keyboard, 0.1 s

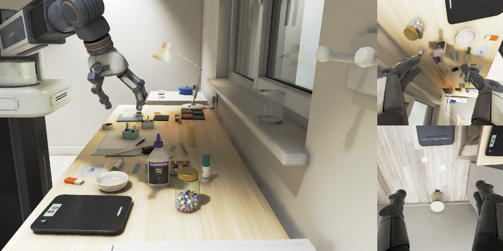R -677 35 553, 0 100 0, 100 0 6, 126, tips 0 -75 146, 12 74 147, -12 74 147. L -161 152 750, 23 89 38, -95 12 29, 75, tips 0 49 146, 12 -44 147, -12 -44 147. Camera 1191, 1 27 96, 100 -2 0

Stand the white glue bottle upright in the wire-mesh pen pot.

L> d6 f12 w12 i4 e2 l1 x5 thumb 0 6 -1
